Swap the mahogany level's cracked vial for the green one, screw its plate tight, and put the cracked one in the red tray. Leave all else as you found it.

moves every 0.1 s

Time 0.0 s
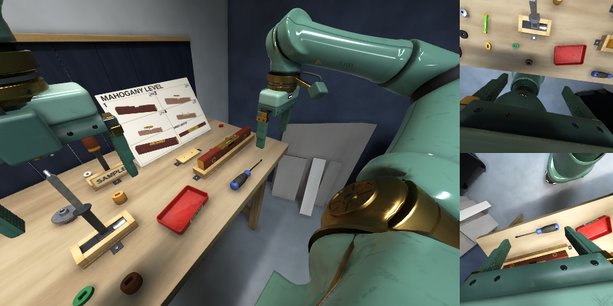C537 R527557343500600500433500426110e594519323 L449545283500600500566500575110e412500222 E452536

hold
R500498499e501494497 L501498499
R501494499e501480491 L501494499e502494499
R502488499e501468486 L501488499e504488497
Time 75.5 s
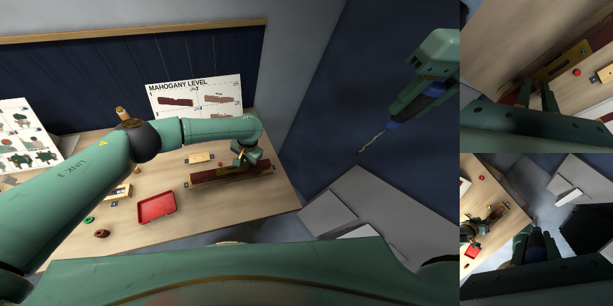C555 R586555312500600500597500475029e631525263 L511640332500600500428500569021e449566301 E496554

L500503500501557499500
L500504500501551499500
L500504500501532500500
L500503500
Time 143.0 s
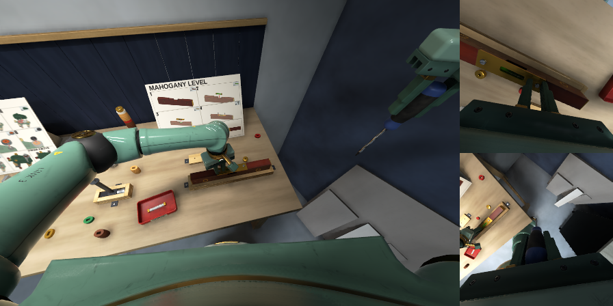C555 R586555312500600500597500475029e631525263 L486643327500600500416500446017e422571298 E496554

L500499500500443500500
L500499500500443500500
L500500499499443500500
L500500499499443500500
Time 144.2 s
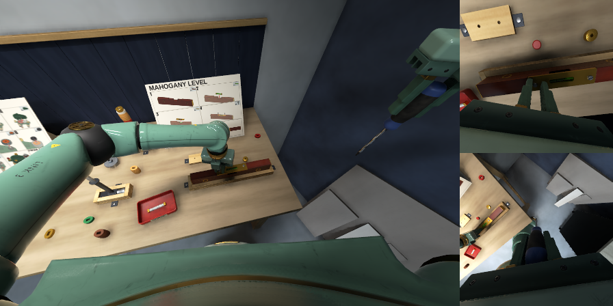C555 R586555312500600500597500475029e631525263 L486643327500600500600500496017e423566300 E496554

L500500499500443499500
L500499499499443500500
L500499499499443500500
L500499500500443499500
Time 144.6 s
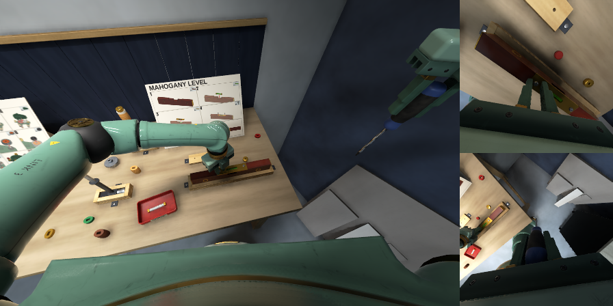C555 R586555312500600500597500475029e631525263 L486643326500600500577500564017e423565301 E496554

L500499500500447499483
L499500500500466500500
hold
hold
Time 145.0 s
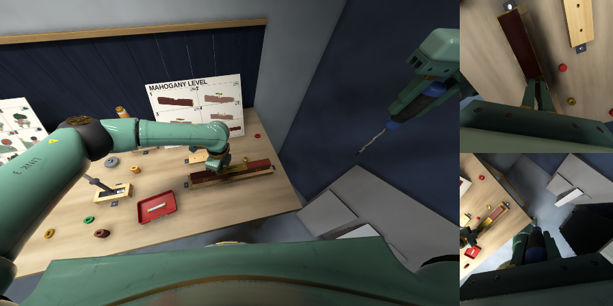C555 R586555312500600500597500475029e631525263 L486643327500600500535500594008e423564302 E496554

L500500500500504500500
L500500500500523500500
L500500500500545500500
L500500500500556500500
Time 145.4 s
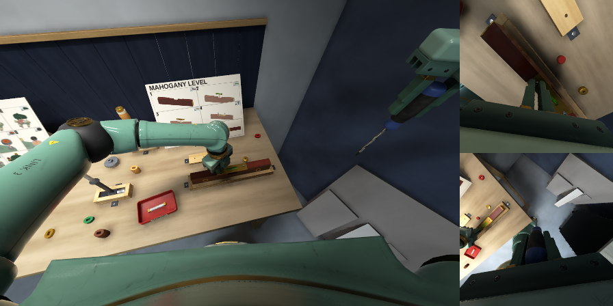C555 R586555312500600500597500475029e631525263 L486643326500600500572500570008e423564301 E496554

L500500501501558500500
L501500501501557500500
L501500501501558500500
L502500501501557500500
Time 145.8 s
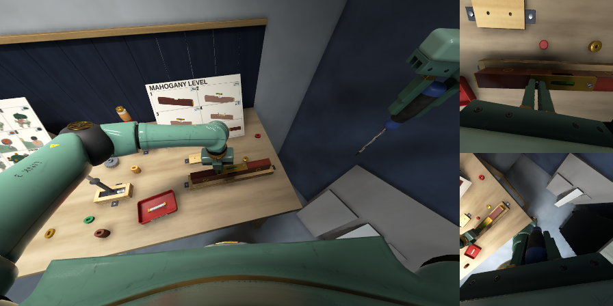C555 R586555312500600500597500475029e631525263 L486643327500600500600500504008e423566301 E496554

L502500501501558500500
L503500501501558500500
L503500501500557499500
L504500501500558499500
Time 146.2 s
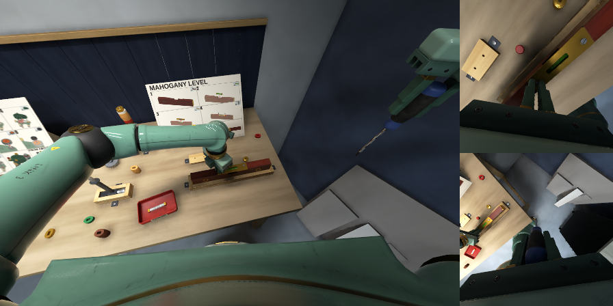C555 R586555312500600500597500475029e631525263 L486643327499600499561500421008e422568300 E496554

L504500500501557499500
L504500500501557499500
L504500500500558499500
L505500499500558499500
